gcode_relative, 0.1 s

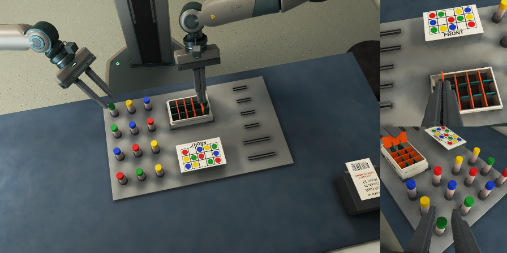R 532 -79 900, 43 57 -71, 80 -60 0, 28. L 540 217 894, 50 8 -86, 14 -99 0, 1. Base. Camera 1053 152 1791, -42 2 -91, 6 100 0

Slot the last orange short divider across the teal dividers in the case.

T2 G91 G1 X-0.1 Y0.2 Z-9.2 A0.0 B0.0 C0.0 S0.0
